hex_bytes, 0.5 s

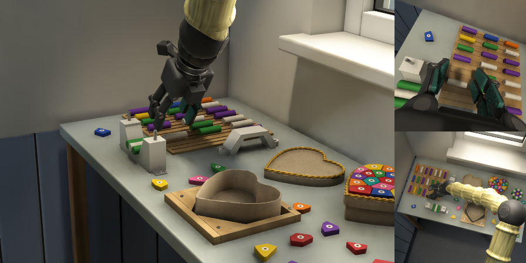R -45 434 1248, -26 82 51, 88 -2 47, 58. Camera 1295, 1 35 94, 100 -1 0

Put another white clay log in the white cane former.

78581A8FA8237E27F57C1
